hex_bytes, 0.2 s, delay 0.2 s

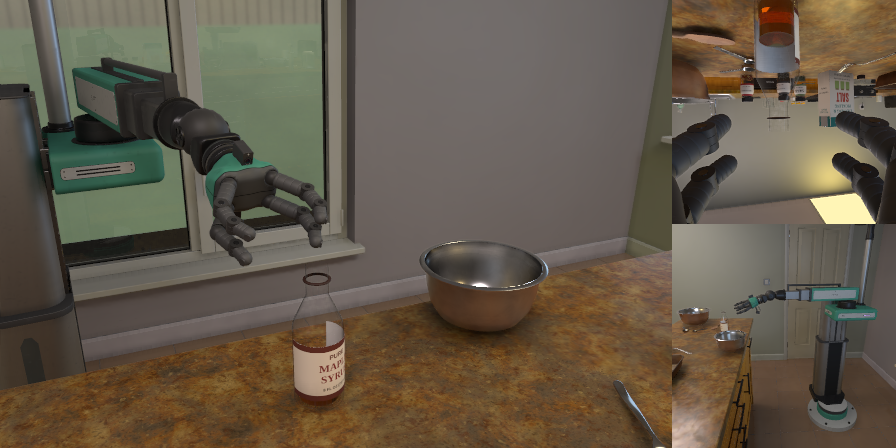R -66 250 654, 52 34 -79, 84 0 55, 79, tips 18 -48 147, 18 47 147, -18 47 147, -18 -47 147. Camera 421, 0 34 94, 100 1 0

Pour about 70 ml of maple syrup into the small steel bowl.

90580085E8008008005ED800800800800800800800800800800800800
